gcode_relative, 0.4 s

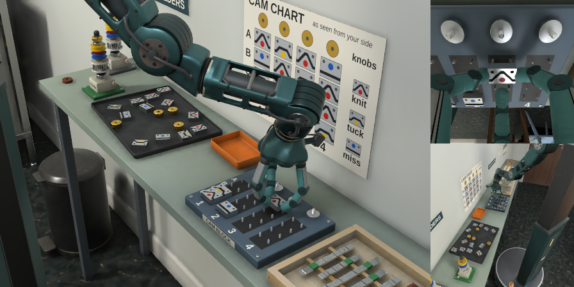R 501 -34 56, -15 -12 -98, 15 -98 9, 29, tips 0 -27 152, 24 14 152, -12 7 147. Base. Camera 462 -976 729, -7 86 -50, 100 7 -1

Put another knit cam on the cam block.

G91 G1 X-0.2 Y-0.1 Z-11.6 A-0.4 B0.2 C-0.1 S14.5
M100 (thumb) 0.0 -1.5 0.6
M100 (index) 1.7 1.8 1.8
M100 (middle) -1.2 0.3 1.0
